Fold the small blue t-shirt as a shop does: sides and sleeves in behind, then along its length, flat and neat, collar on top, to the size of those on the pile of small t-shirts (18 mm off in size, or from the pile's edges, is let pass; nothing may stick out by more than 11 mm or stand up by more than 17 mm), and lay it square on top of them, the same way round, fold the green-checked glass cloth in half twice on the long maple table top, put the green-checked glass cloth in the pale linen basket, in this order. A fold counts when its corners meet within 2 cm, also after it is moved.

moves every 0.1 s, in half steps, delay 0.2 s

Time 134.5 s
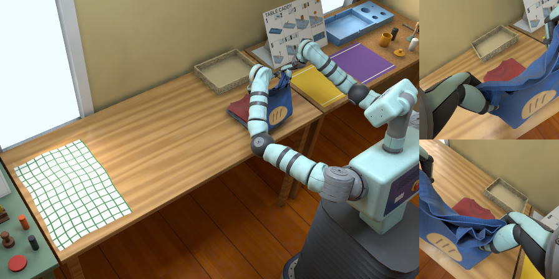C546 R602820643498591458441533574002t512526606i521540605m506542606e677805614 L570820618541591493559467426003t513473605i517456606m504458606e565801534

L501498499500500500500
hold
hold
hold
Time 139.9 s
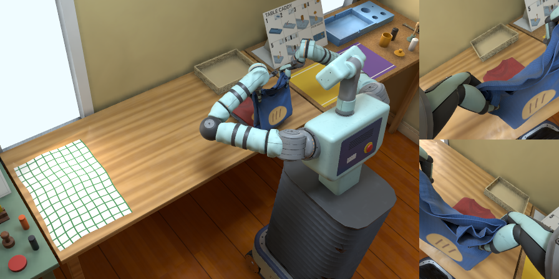C546 R601820644499590457441534573002t512526606i521540605m506542606e675811668 L569820618543590492559466427003t513473605i517456606m504458606e517801553

R513498482 L512498484 B510500500
R512498484 L512498484 B510500500
R512496484 L512496484 B509500500
R511496485 L511496485 B508500500
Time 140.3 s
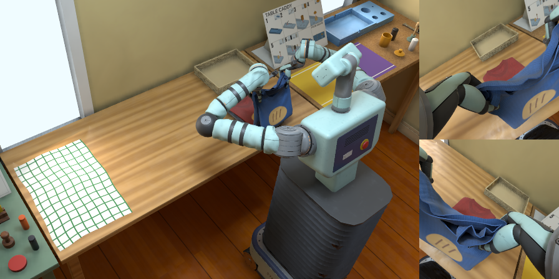C546 R601820644499590457441534573002t512526606i521540605m506542606e674810673 L569820618542590492559466427003t513473605i517456606m504458606e514799556

R509496486 L510496488 B507500500
R509496489 L509496489 B506500500
R507496490 L507498490 B505500500
R507498490 L507498490 B505500500
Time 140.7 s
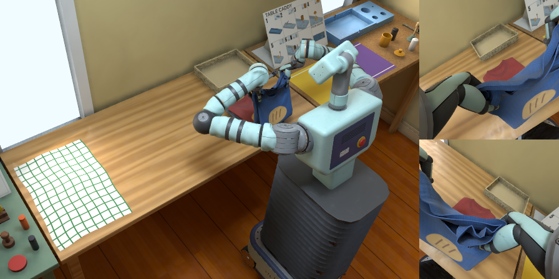C546 R601820644499590457441534573002t512526606i521540605m506542606e673808676 L569820618543590492559466427003t513473605i517456606m504458606e511797558

R506498492 L506496492 B504500500
hold
R503496497 B501500500
R504496496 L503496494
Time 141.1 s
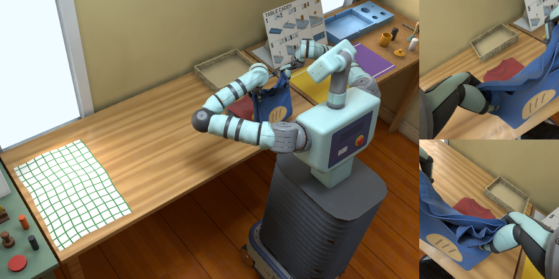C546 R601820644499590457441534573002t512526606i521540605m506542606e672808678 L569820618543590492559466427003t513473605i517456606m504458606e510797560

hold
L501498499
hold
hold
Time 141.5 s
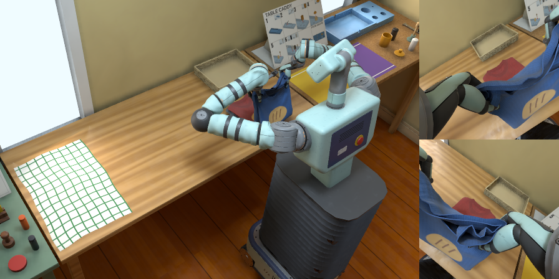C546 R601820644499590457441534573002t512526606i521540605m506542606e672807678 L569820618543590492559466427003t513473605i517456606m504458606e509796560

hold
R500498500 L500498500
R497500503499500499500 L497500503499500499500
R497502506497500497500 L497502506497500497500
R495502507494500497500 L495502507494500497500
R493504510493500495500 L493504510493500495500
